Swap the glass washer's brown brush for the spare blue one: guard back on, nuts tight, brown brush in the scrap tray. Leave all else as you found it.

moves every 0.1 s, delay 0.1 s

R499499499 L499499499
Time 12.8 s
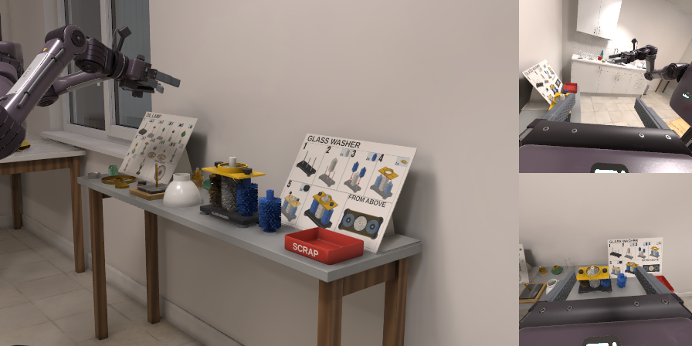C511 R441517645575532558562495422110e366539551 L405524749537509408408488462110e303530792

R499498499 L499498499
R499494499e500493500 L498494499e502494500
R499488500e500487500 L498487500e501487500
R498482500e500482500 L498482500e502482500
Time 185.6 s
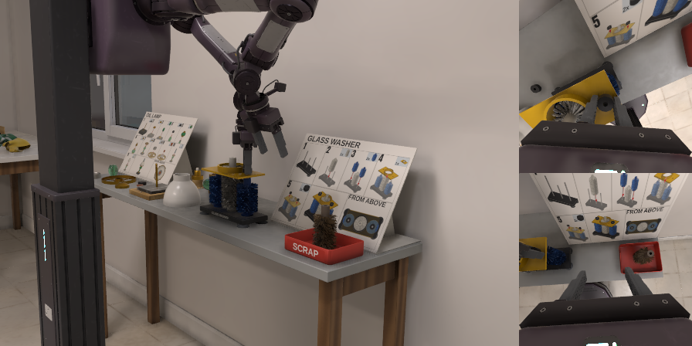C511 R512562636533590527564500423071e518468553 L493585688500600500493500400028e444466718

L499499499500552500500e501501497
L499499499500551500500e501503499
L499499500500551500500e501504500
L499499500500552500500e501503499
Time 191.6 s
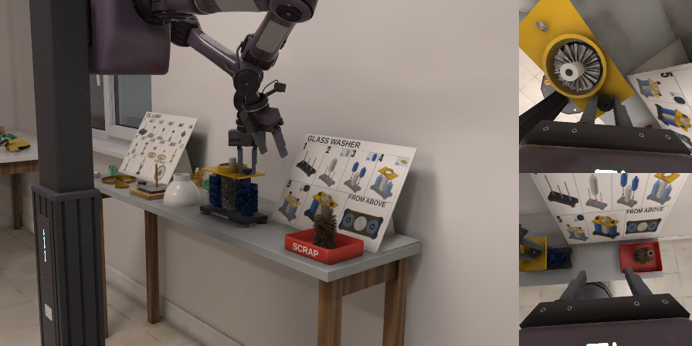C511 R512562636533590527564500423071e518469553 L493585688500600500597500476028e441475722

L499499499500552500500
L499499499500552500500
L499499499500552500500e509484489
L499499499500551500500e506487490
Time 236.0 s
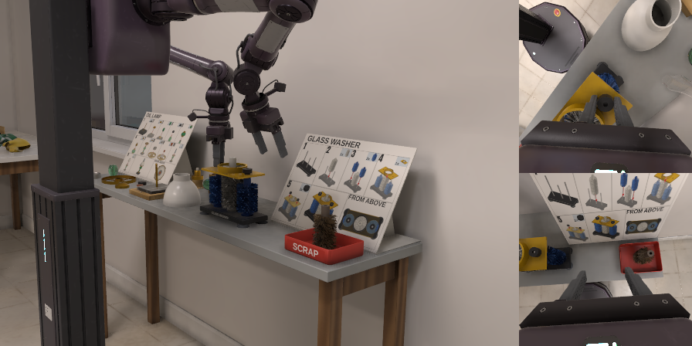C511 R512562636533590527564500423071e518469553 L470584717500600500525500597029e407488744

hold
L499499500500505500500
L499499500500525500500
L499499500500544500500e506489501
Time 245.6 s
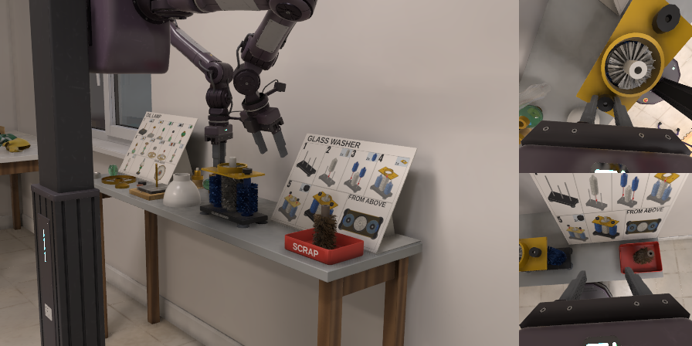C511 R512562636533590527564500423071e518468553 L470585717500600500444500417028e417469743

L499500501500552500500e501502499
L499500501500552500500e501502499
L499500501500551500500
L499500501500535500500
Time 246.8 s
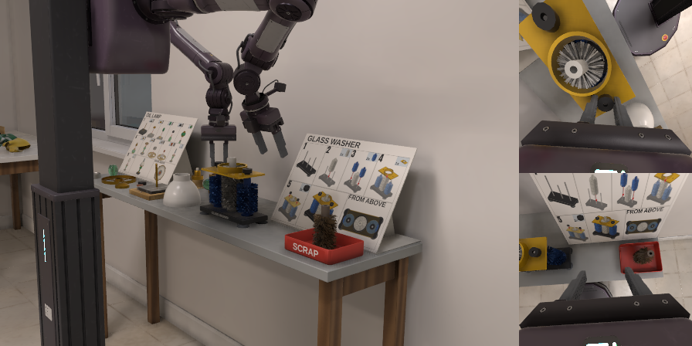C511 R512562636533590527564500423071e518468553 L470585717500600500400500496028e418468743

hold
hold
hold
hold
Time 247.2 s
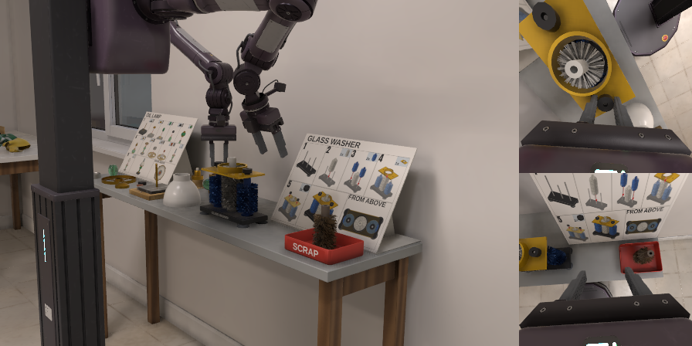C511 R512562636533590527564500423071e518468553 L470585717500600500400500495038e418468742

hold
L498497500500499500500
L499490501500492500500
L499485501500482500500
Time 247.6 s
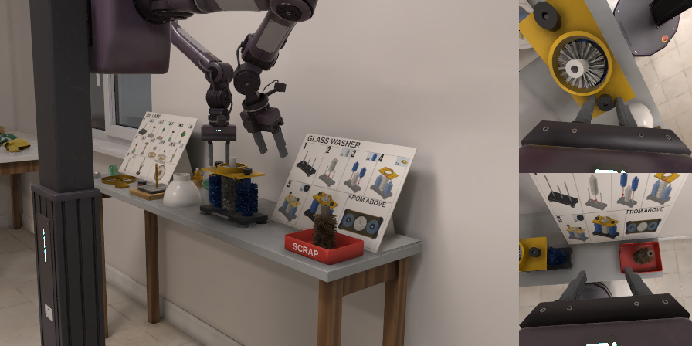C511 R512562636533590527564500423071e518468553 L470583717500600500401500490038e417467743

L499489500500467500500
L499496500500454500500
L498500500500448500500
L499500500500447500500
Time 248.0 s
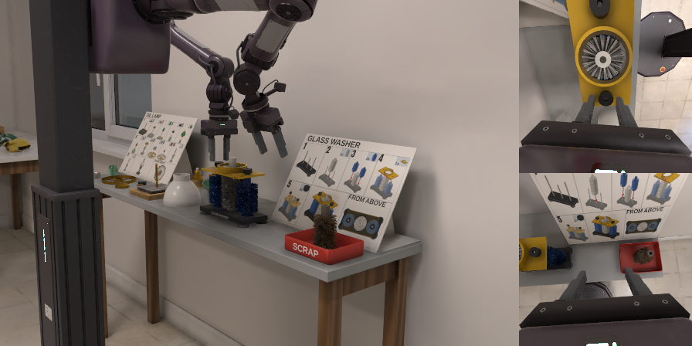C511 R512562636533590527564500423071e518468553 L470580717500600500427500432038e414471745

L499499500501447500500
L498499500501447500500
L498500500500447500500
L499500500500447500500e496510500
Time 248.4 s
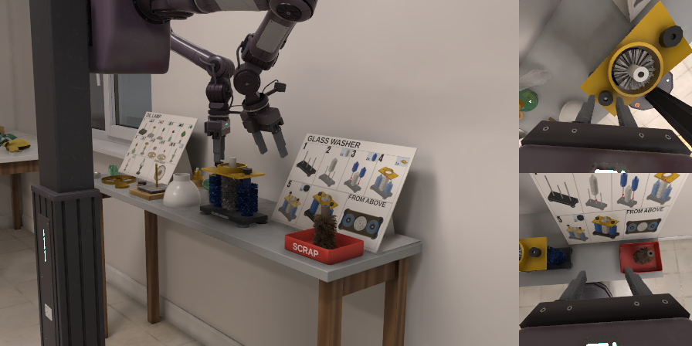C511 R512562636533590527564500423071e518468553 L470580717500600500500500400038e410477745

L499500500500447500500
L499499500500447500500
L498500499500447500500
L498500500501447500500
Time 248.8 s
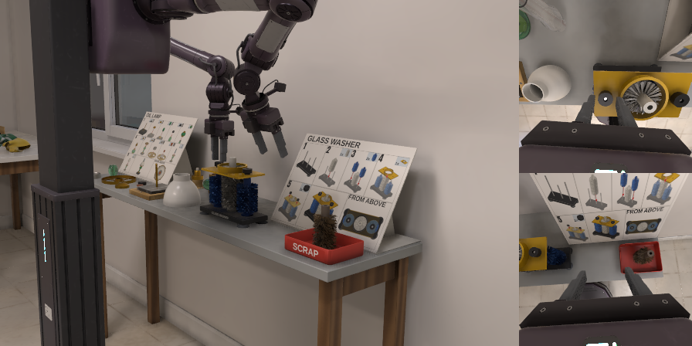C511 R512562636533590527564500423071e518468553 L470580717500600500573500432038e408482745

L499499500501447500500
L499499500500447500500e499508498
L499500499500447500500
L499500499500447500500e501499500
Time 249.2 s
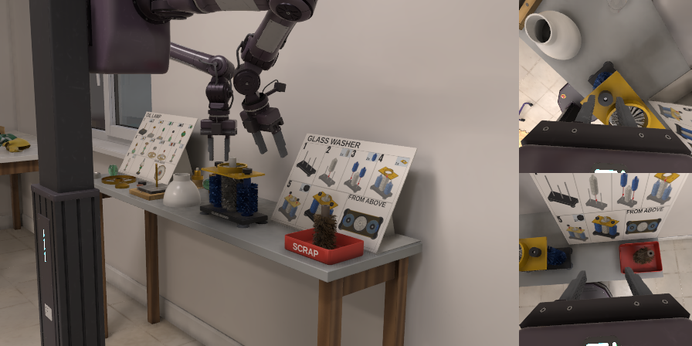C511 R512562636533590527564500423071e518468553 L470580717500600500600500508038e406486744

L498499500500447500500
L499498500500447500500e501499500
L498500500500447500500
L499501500501450500500e502501499
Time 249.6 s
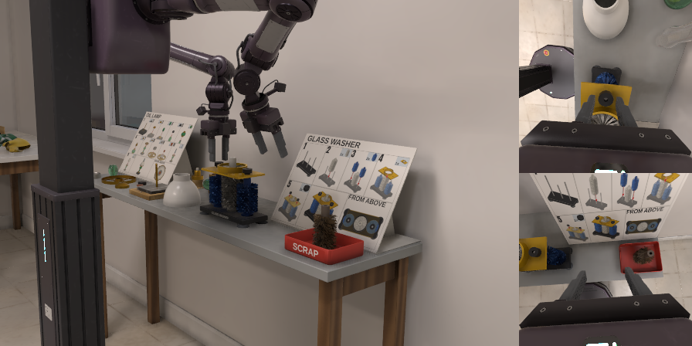C511 R512562636533590527564500423071e518468553 L470580717500600500562500578038e406486745

L498509500500462500500e505500498
L500514500500476500500e505503497
L499510499500489500500e502504498
hold
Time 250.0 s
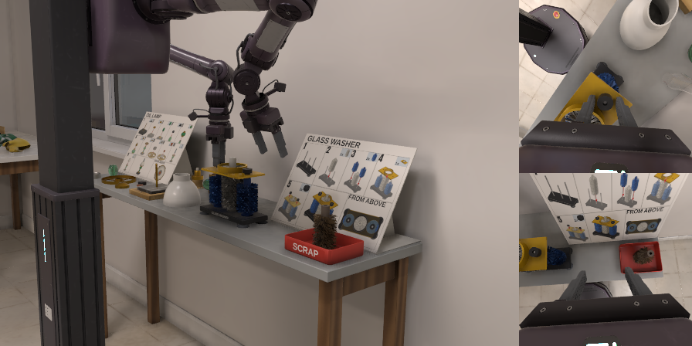C511 R512562636533590527564500423071e518468553 L470585717500600500526500597038e407487744

hold
L498500500500500500480
hold
hold
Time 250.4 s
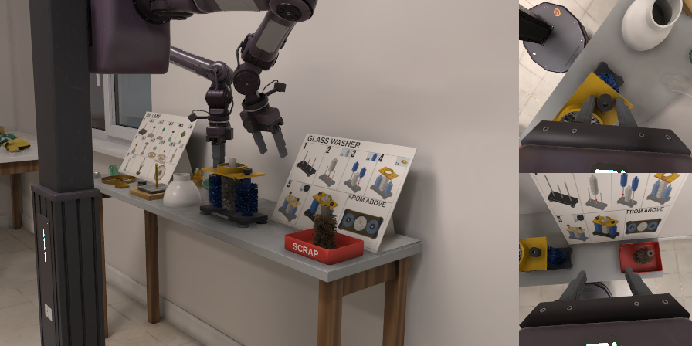C511 R512562636533590527564500423071e518468553 L470585717500600500526500597038e407487744

hold
hold
hold
L499499500500504500500
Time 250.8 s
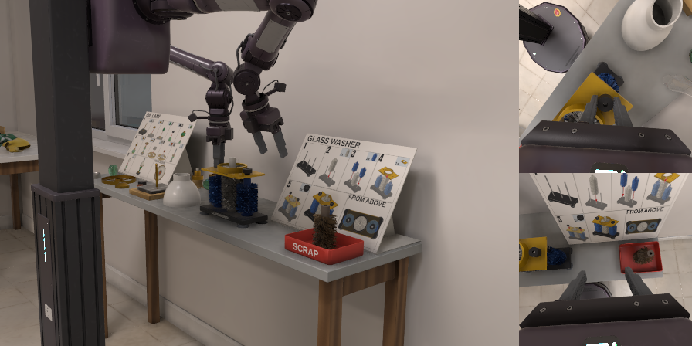C511 R512562636533590527564500423071e518468553 L470585717500600500526500597028e407487744

L499499500500522500500
L499499500500542500500
L499499500500550500500
L499499500500551500500e507486501
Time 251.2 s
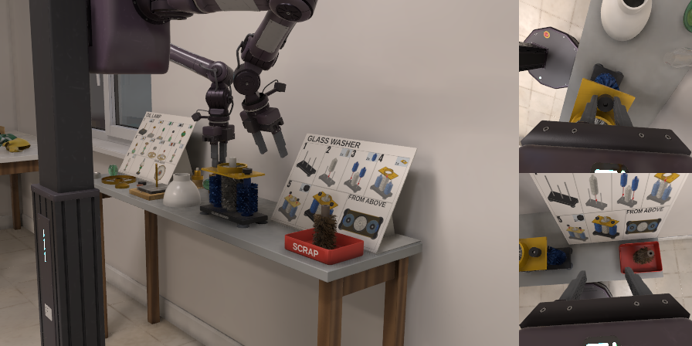C511 R512562636533590527564500423071e518468553 L470585717500600500572500570028e408485744

L499499500500551500500
L499499500500552500500
L499499500500552500500
L499499500500552500500e508487499
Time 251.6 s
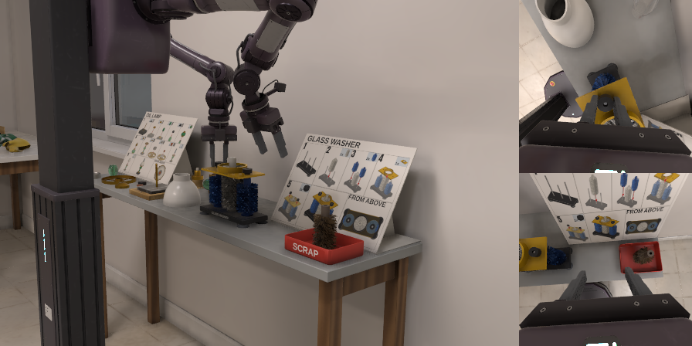C511 R512562636533590527564500423071e518468553 L470585717500600500600500497028e411479744

L499499500500551500500
L499499500500551500500
L499499500500552500500e510487497
L499499500500552500500
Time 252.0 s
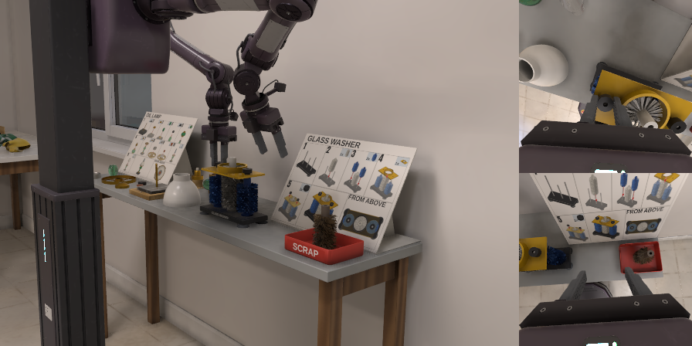C511 R512562636533590527564500423071e518468553 L470585717500600500568500426028e415473744

L499499500500551500500
L499499500500551500500e507493497
L499499500500551500500e504496498
L499499500500552500500e502499499
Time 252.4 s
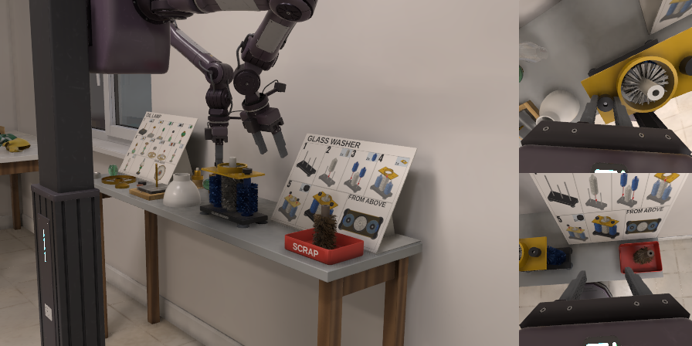C511 R512562636533590527564500423071e518468553 L470585717500600500495500400028e417469743

L499499500500552500500e502502499
L499499500500552500500e502500499
L499499500500552500500e501501499
L499499501500553500500e502499499
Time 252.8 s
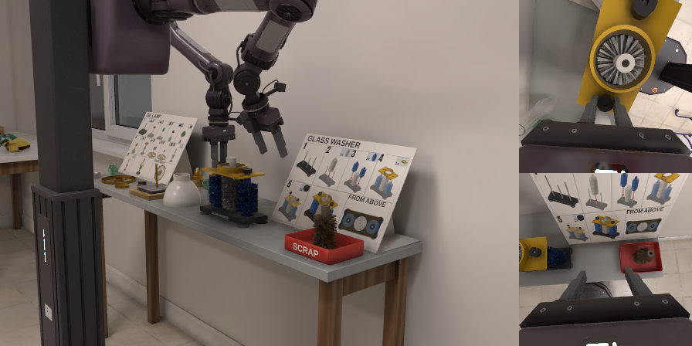C511 R512562636533590527564500423071e518468553 L470585717500600500426500433028e417470743

L499499501500554500500e504499498
L499499501500551500500
L500499500500531500500
L500499500500511500500
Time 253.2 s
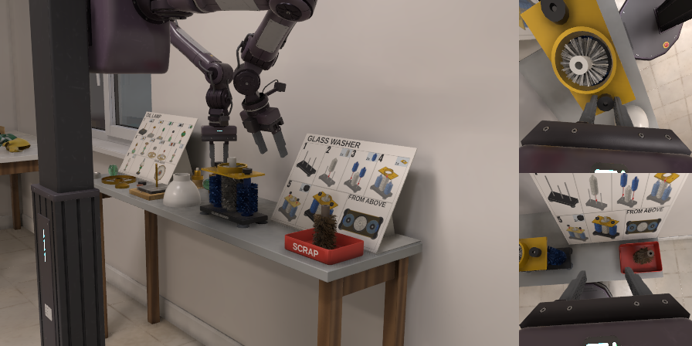C511 R512562636533590527564500423071e518468553 L470585717500600500400500492028e418468742

hold
hold
L500499501500508499500
L500499501500515499500
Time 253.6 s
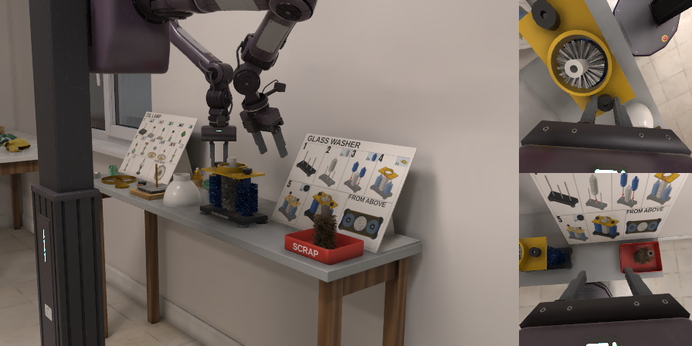C511 R512562636533590527564500423071e518468553 L470585717500600500400500500027e419467742

L500499500500516500500
L499499500500500500500
hold
hold
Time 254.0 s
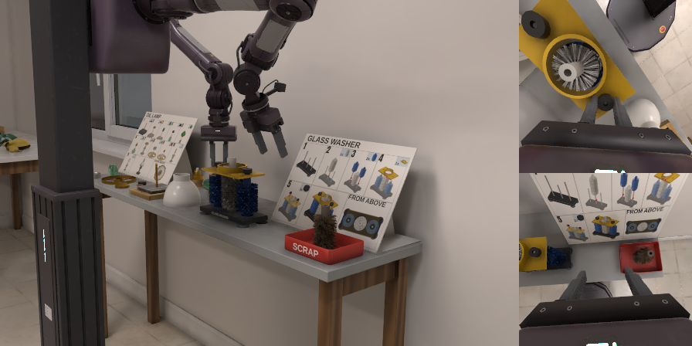C511 R512562636533590527564500423071e518468553 L470585717500600500400500507027e419467742

hold
hold
L499499500500499500500
L499499500500505500500
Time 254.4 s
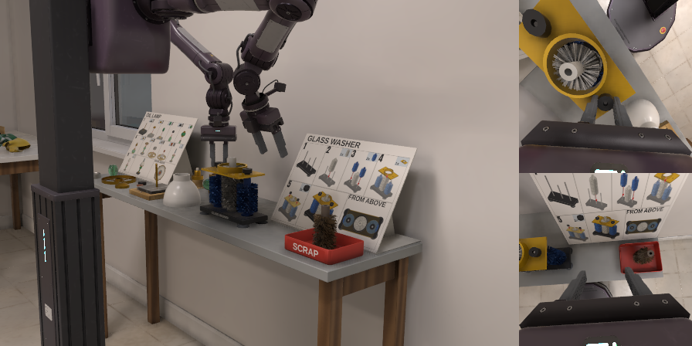C511 R512562636533590527564500423071e518468553 L470585717500600500400500506027e419467742

L499499500500512499500
L499499500501517499500
L499499500501518500500
L499499500500518500500
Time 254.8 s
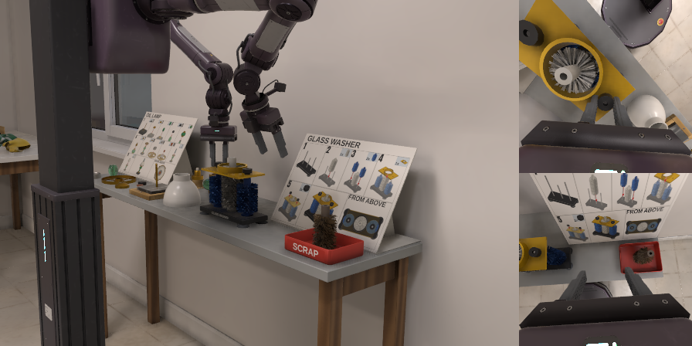C511 R512562636533590527564500423071e518468553 L470585717500600500403500524027e420465742

L499499499500518500500
L498499499500512500500
hold
L499499500500503500500
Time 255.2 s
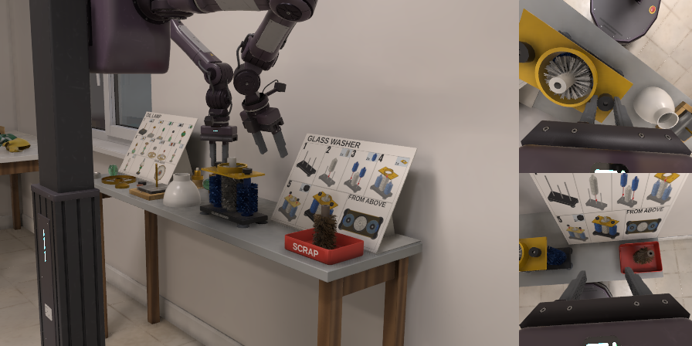C511 R512562636533590527564500423071e518468553 L470585717500600500407500537028e421464741

hold
L498499500500502500510
L498499500500500500507
L497499500500498500500
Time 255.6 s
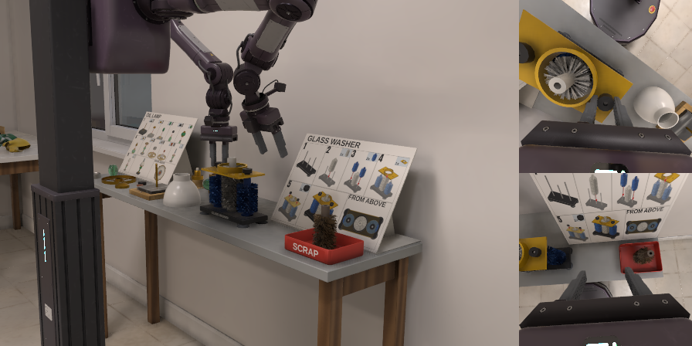C511 R512562636533590527564500423071e518468553 L470585717500600500407500537034e421464741

hold
L499499500
L499495500
L498491500
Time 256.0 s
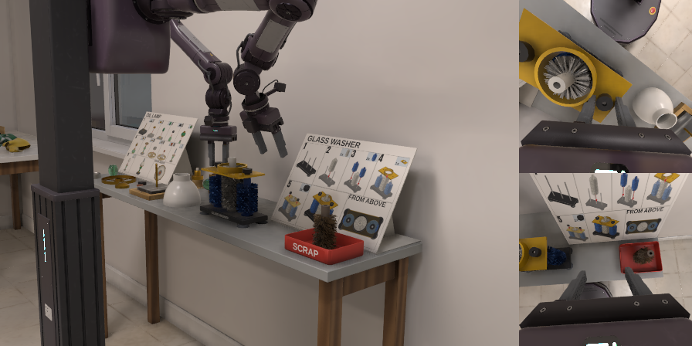C511 R512562636533590527564500423071e518468553 L470584717500600500407500536035e420464741

L498485500
L498481500500496500500
L499486500500479500500
L498496500500461500500
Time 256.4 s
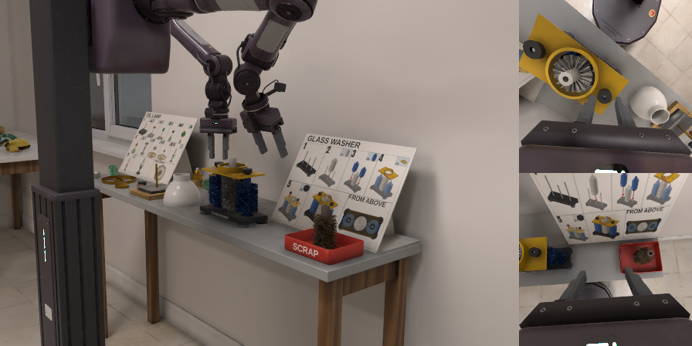C511 R512562636533590527564500423071e518468553 L469578717500600500403500522035e418461743

L498500501500453500500
L499500501500451500500
L499500500500451500500
L499500499500452499500
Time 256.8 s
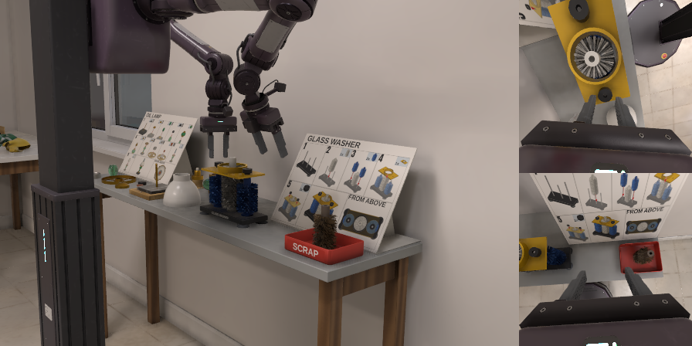C511 R512562636533590527564500423071e518468553 L469578717500600500413500450035e414467745

L499499499500452499500
L498499500500452500500e496511501
L498500500500452500500
L499500500500451500500
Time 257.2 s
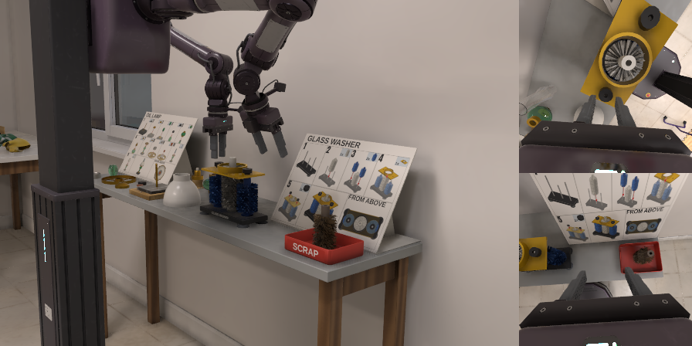C511 R512562636533590527564500423071e518468553 L469578717500600500470500405035e411472746

L499499500500451500500
L498497501500454499503
L491486504501469498500e486497506
L483476509503484496509e477486510
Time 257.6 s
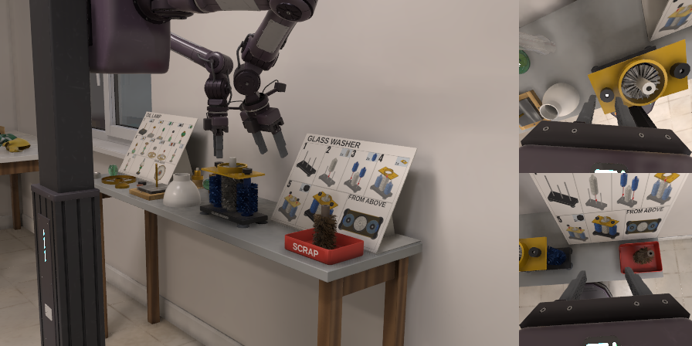C511 R512562636533590527564500423071e518468553 L468575718501600501533500406035e407475747

L473480515505488495500
L466489519505486494509
L465493521506485493500
L465494521506485492506
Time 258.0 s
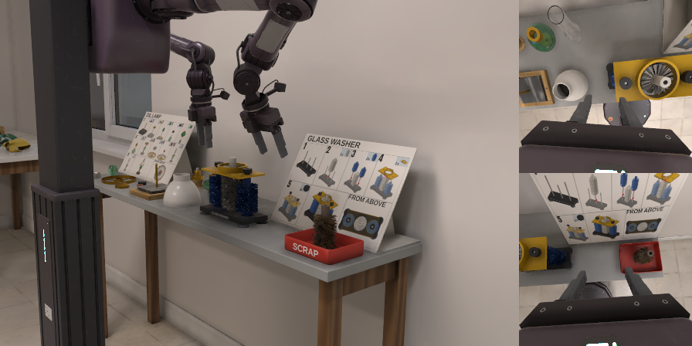C511 R512562636533590527564500423071e518468553 L455569726510599510553504415050e388471751

L465494520506484492500
L465493520506484493506
L465493520506485493500
L464493520506485493505
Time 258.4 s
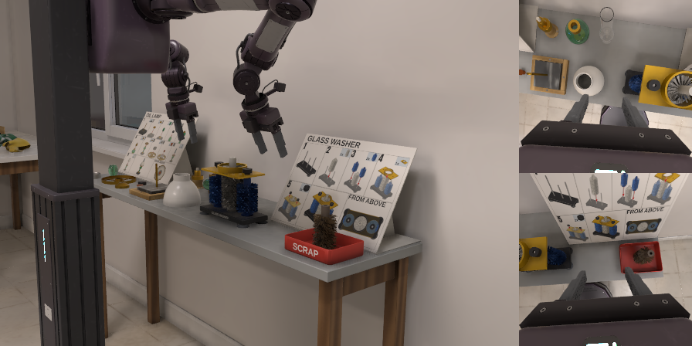C511 R512562636533590527564500423071e518468553 L439566735517596523572503431062e365470750

L464493521506485493500
L466493520506485493503
L471495516505487494500
L479496512504491496500
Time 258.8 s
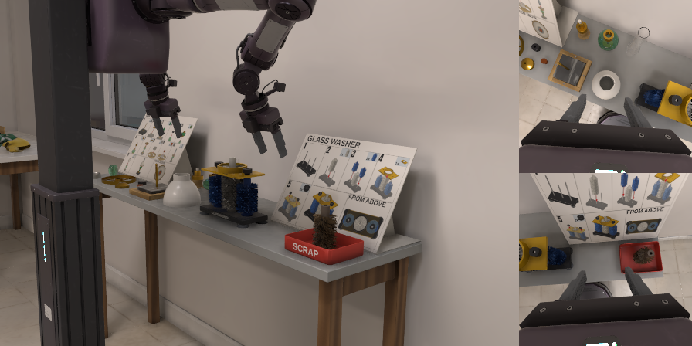C511 R512562636533590527564500423071e518468553 L425563744521591535586500449070e344468742

L489498506502496498500
L497499501
hold
hold
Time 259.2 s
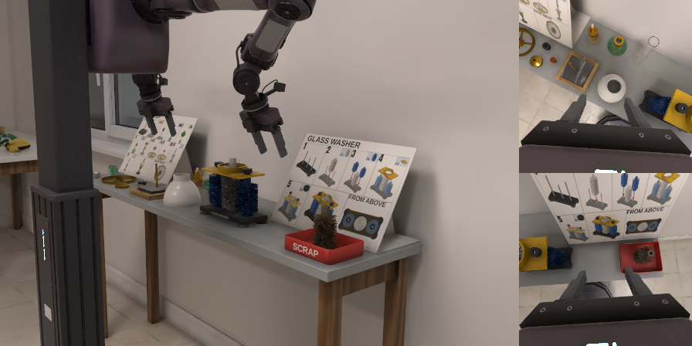C511 R512562637533590527564500423071e518468553 L422563746521590537588500452070e340468739

hold
hold
hold
L499500498
